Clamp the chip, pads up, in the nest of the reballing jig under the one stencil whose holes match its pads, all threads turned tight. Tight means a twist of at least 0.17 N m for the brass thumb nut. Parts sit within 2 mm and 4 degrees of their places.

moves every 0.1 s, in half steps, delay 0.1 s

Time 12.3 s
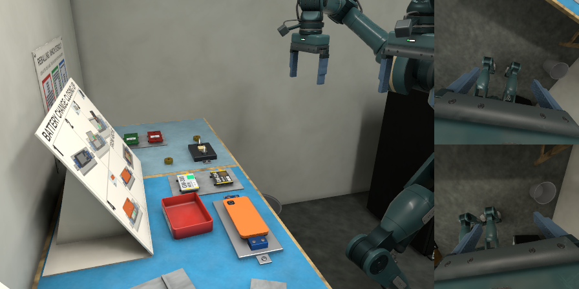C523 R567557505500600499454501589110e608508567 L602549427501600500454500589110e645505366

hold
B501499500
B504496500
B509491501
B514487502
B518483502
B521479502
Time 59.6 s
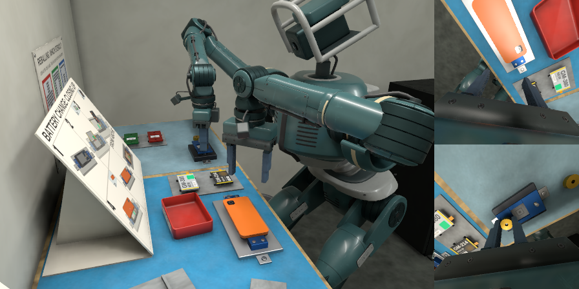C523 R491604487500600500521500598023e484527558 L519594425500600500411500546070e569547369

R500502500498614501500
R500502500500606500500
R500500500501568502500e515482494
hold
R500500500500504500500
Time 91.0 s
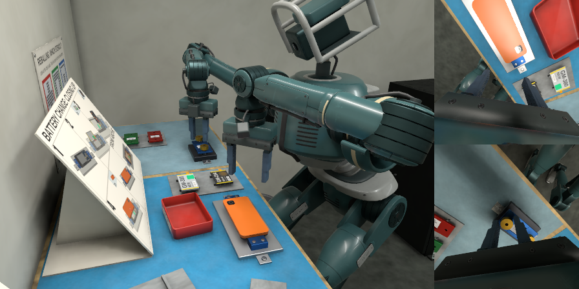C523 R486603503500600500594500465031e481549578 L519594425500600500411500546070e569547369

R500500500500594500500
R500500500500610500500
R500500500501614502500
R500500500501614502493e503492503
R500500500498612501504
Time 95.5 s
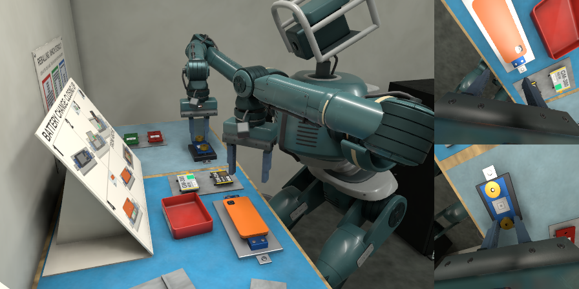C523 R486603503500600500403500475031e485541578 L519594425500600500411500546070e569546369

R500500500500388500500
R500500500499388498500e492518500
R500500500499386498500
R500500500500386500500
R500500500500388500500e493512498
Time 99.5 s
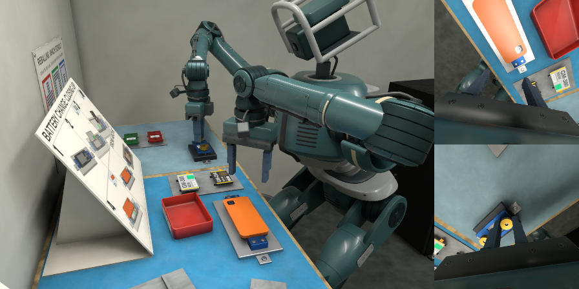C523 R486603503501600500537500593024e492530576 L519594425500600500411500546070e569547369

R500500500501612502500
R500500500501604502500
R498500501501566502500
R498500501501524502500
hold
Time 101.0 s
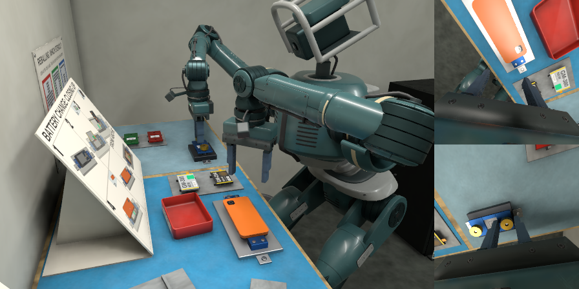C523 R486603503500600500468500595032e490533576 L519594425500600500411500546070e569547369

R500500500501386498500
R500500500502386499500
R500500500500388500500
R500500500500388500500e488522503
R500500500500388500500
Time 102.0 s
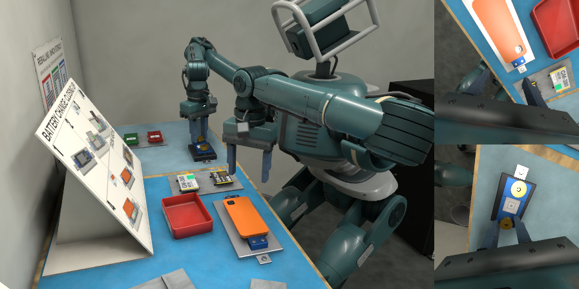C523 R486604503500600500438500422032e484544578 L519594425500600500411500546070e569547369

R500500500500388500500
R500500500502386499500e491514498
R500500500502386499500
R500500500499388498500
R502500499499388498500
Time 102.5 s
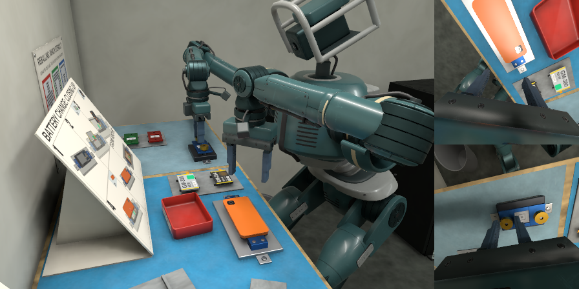C523 R486604503500600500539500408032e482547578 L519594425500600500411500546070e569547369

R500500500500388500500e494514500
R500500500500396500500
R500502500502434499500
R500500500500476500500
hold
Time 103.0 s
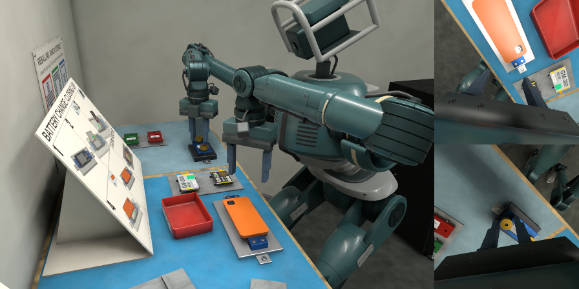C523 R486604503500600500594501466032e481549578 L519594426500600500411500546070e569546369

R500500500
R499500498500508500487
R500500500500548500500
R500500500500590500500e502494499
R500500500500610500500
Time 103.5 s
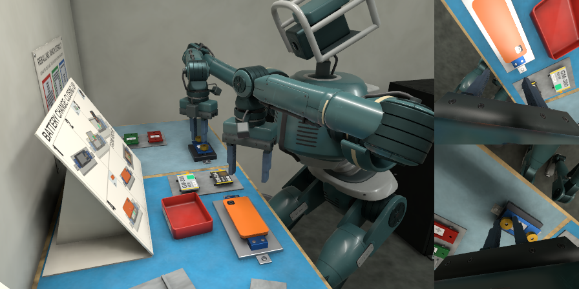C523 R486604503500600500583500444024e481549578 L519594425500600500411500546070e569546369

R500500500500614500500
R500500500500614500493e504492499
R500500500501614502500
R500500500501612502500
R502500499501614502500e505488503
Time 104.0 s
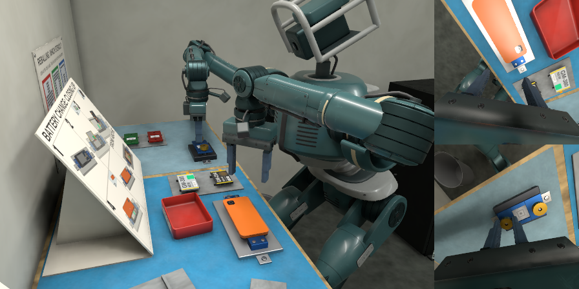C523 R486604503500600500491500400024e482546578 L519594426500600500411500546070e569547369

R502500499500614500500
R502500499498614501500
R500500500498614501500
R499500498500612500500e506488498
R499500498501612502500
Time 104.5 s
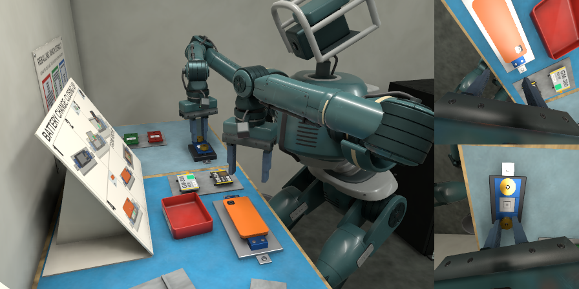C523 R486604504500600500408500460024e485542578 L519594425500600500411500546070e569547369

R499500498501612502500
R499500498499612502500e508486500
R499500498499612502500
R499500498499612502500
R499500498499612502500e510482497
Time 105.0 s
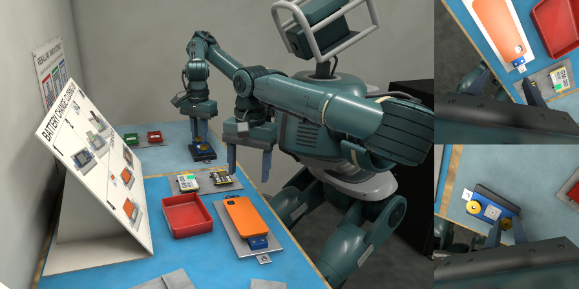C523 R486604503501600500420500561024e487538577 L519594426500600500411500546070e569547369

R498500499499614502500
R498500499501614502500
R498500501501614502500e515476494
R498500501499612502500
R498500501501614502500
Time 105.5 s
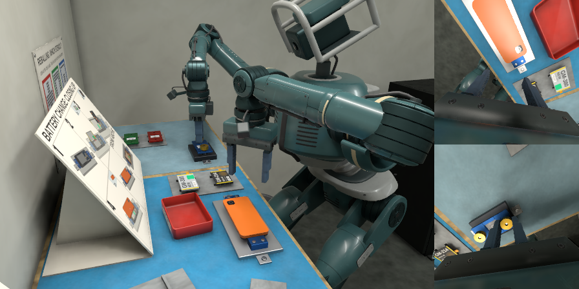C523 R486604503501600500515500599024e490532576 L519594425500600500411500546070e569547369

R498502501501614502500
R498502501501612502500e522470490
R498502501501606502500
R498502501501566502500
R499500502501524502500
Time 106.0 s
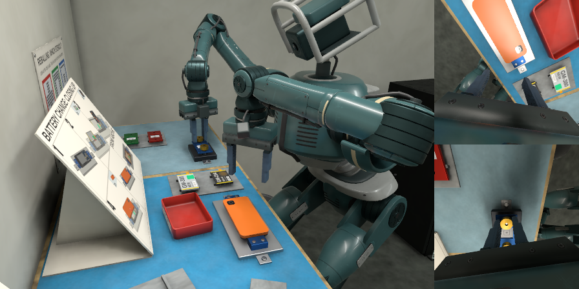C523 R486604503501600500592500540024e496524573 L519594425500600500411500546070e569547369

hold
hold
R498500501500450500510
R498500501500402500508
R501500502500386500500
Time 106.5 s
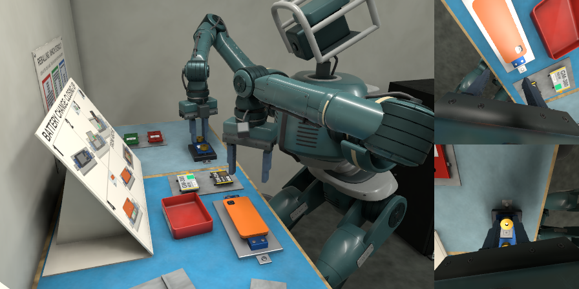C523 R486604503500600499582500558031e496524574 L519594425500600500411500546070e569547369

R500500500502386499500
R500500500502386499500e475532507
R500500500500388500500
R500502500499388498500
R500500500502388499500
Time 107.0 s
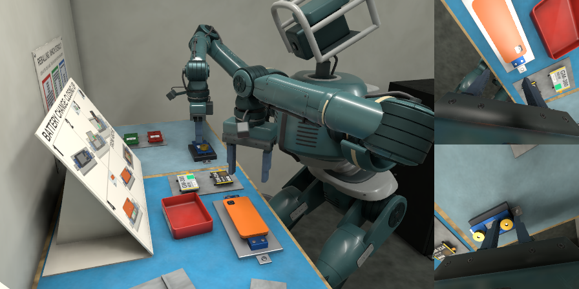C523 R486604503500600500488500599032e490533577 L519594426500600500411500546070e569546369

R500500500500388500500
R500500500499386498500e485526504
R500500500501386498500
R500500500502386499500
R500500500500388500500
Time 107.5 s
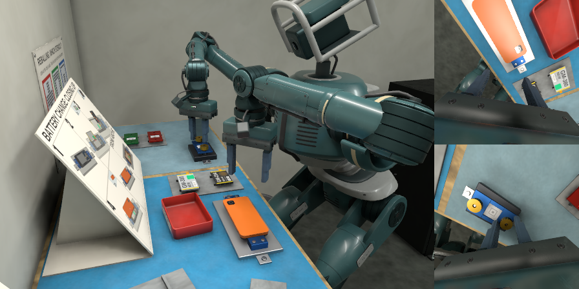C523 R486604503500600500407500537032e486539578 L519594426500600500411500546070e569546369

R500500500500388500500e490520503
R500500500500386500500
R500500500502386499500
R500500500502388499500e491514498
R500500500499386498500
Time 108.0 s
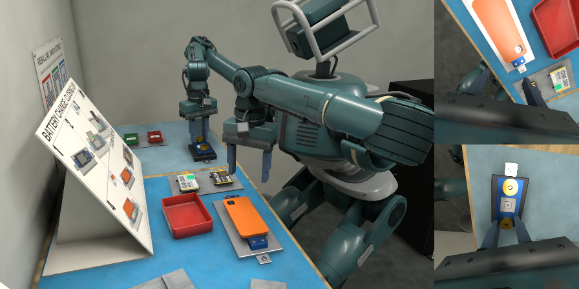C523 R486604503500600500423500436032e484543578 L519594425500600500411500546070e569546369

R500500500499386498500
R500500500500386500500
R500500500500388500500e494514500
R500500500502388499500
R500500500502386499500
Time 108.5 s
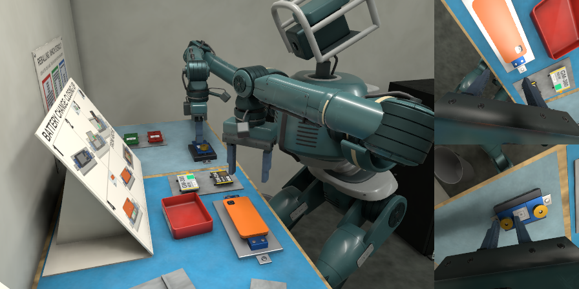C523 R486604503500600500519500402032e482547578 L519594425500600500411500546070e569547369

R500500500499388498500e494516502
R500500500499388498500
R500500500500396500500
R502498499500434500500
R500500500
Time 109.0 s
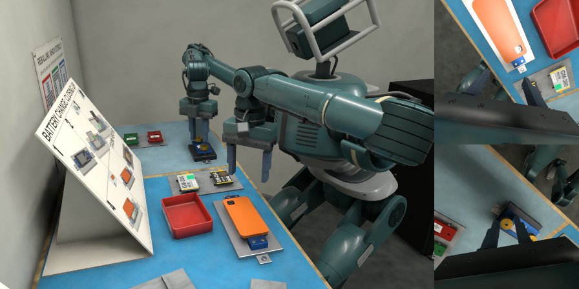C523 R486604503500600500593500463032e481549578 L519594425500600500411500546070e569547369

hold
hold
R500500500500542500484
R500500500500584500500e502496499
R500500500501600502500
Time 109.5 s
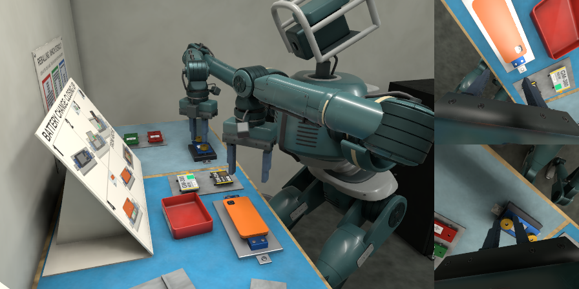C523 R486604503500600500585500448025e481549578 L519594425500600500411500546070e569547369

R500500500501600502500
R500500500501600502500e502492499
R500500500501600502500
R500500500501602502490
R500500500501600502500
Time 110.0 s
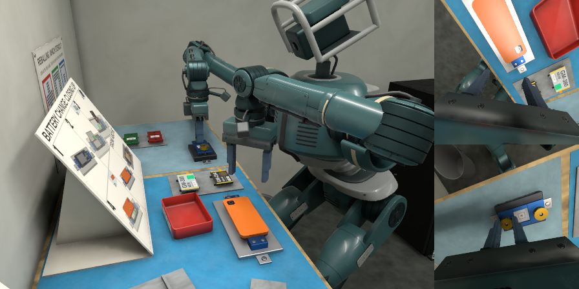C523 R486604503500600500507500400024e482547578 L519594426500600500411500546070e569546369

R500500500500600500500e504492501
R500500500500600500500
R500500500501600502500
R500500500501600502500e504490499
R500500500499602502500
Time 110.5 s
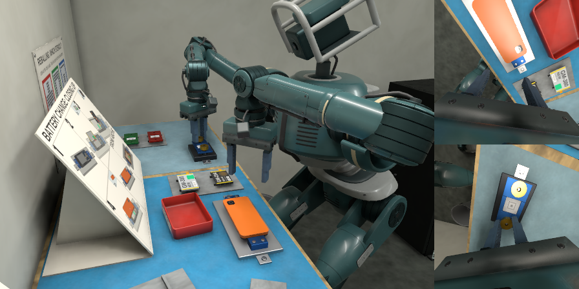C523 R486604503500600501423500436024e484543578 L519594425500600500411500546070e569547369

R500500500498602501500
R500500500498600501500
R500500500501600502500e506490498
R500500500501600502500
R500500500501600502500
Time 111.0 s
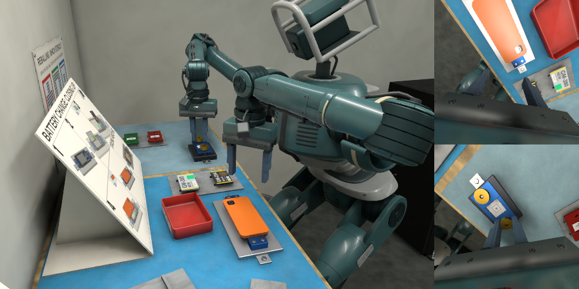C523 R486604503500600500403500526024e486540578 L519594425500600500411500546070e569547369

R500500500499602502500
R500500500499596502500e508486498
R500500500501572502500
R500500500500548500500
R500500500500536500500
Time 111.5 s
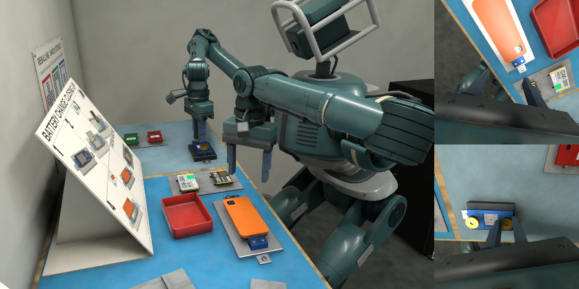C523 R486604503500600500453501588024e488536577 L519594426500600500411500546070e569546369

R500500500500534500500
R500500500500534500500
R500500500501534502500
R500500500501534502500
R500500500500532500500
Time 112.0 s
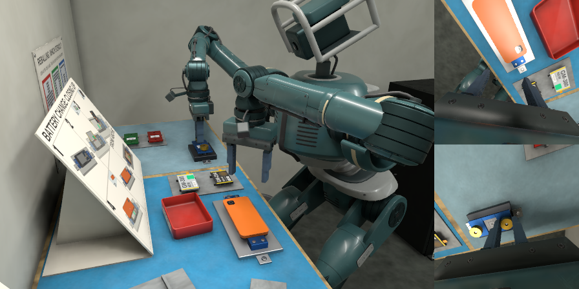C523 R486604503500600500484500599024e489534577 L519594426500600500411500546070e569546369

R500500500500534500500e501498498
R500500500500534500500
R500500500500534500500
R500500500500534500500
R500500500500534500500
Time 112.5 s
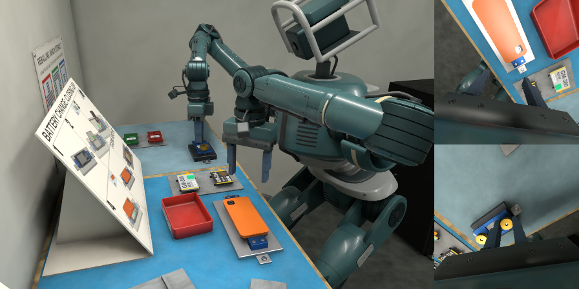C523 R486604503500600500516500599024e490532576 L519594425500600500411500546070e569547369

R498500501500532500500
R498500501500524500500
R500500500500516500500
R500500500500514500500
R500500500500512500500
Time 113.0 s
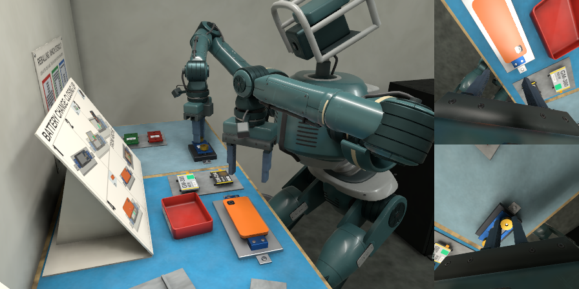C523 R486604503500600500538500592023e492530576 L519594425500600500411500546070e569546369

R500500500500510500500
R500500500501512502500
R500500500501520502500
R500500500500528500500
R500500500500534500500e501496498
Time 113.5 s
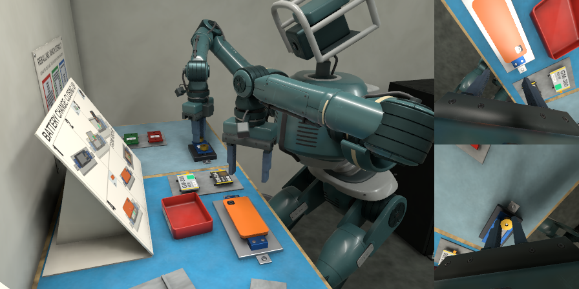C523 R486604503500600500552500585022e493529575 L519594425500600500411500546070e569546369

R500500500500534500500
R500500500500500500500
hold
hold
hold
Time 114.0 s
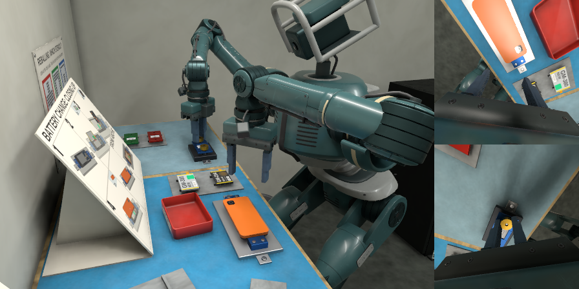C523 R486604503500600500561500580022e493529575 L519594425500600500411500546070e569546369

hold
R500500500500502500500
R500500500500518500500
R500500500500534500500
R500500500500526500500
R500500500500512500500
hold
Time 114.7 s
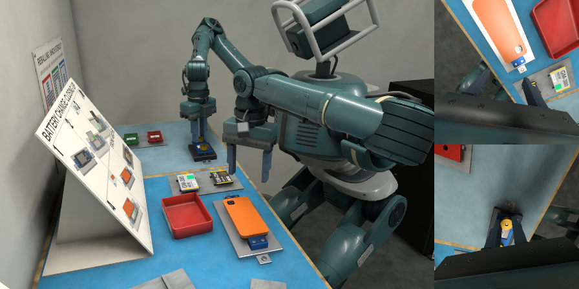C523 R486604503500600500572500570022e494527575 L519594425500600500411500546070e569546369

hold
R500500500500502500512
hold
hold
hold
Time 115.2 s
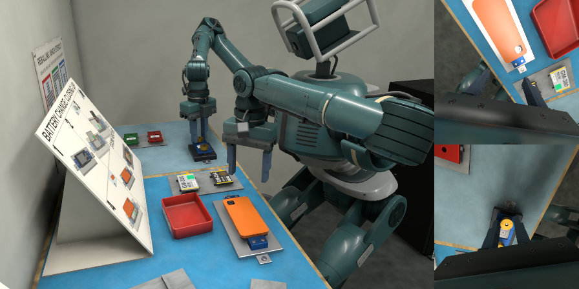C523 R486604503500600500573500569034e494527575 L519594425500600500411500546070e569546369

R500496500500500500536
R500480500
R501460502
R496436507
R490420515
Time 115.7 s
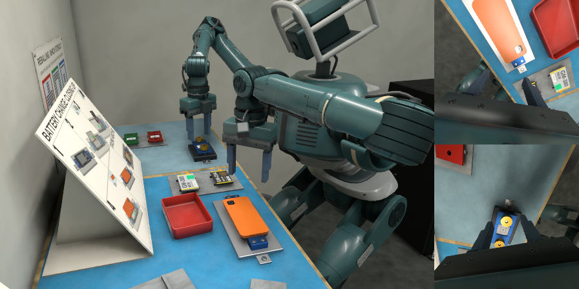C523 R486599504500600500573500568061e495526576 L519594425500600500411500546070e569546369

R484422525
R482438532
R485460527
R490476517502500499500
R496488507
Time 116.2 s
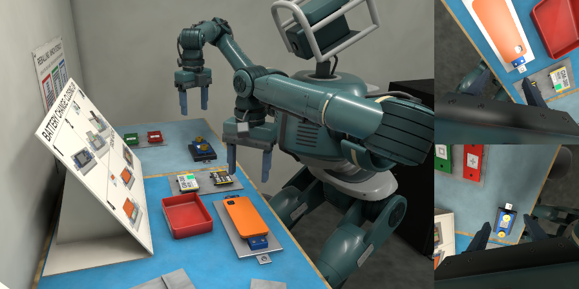C523 R482582510500600499573501569070e501528583 L519594426500600500411500546070e569546369

hold
hold
hold
hold
hold
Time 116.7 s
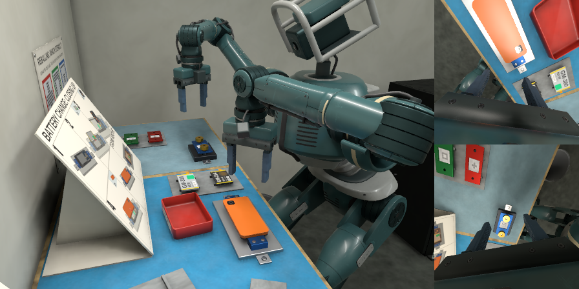C523 R482580511500600500573500568070e502528583 L519594425500600500411500546070e569546369

hold
hold
hold
hold
hold
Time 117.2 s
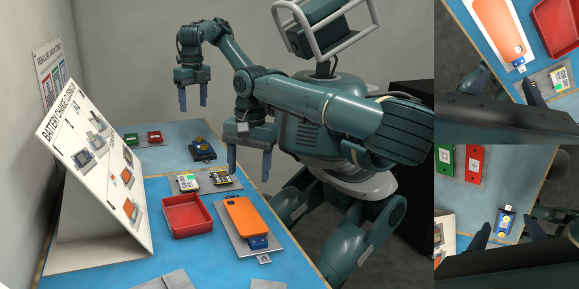C523 R482580511500600500573500568070e502528583 L519594425500600500411500546070e569546369

done
